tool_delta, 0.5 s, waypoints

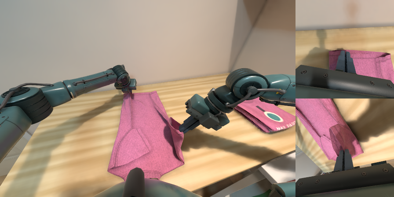R 125 311 222, -48 88 3, 85 48 -23, 3. L -113 381 556, 5 81 58, 100 -2 -6, 2. Base. Camera 1203, 0 63 78, 100 0 0

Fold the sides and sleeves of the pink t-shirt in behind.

R500500500500500500503 L498525501500503500498
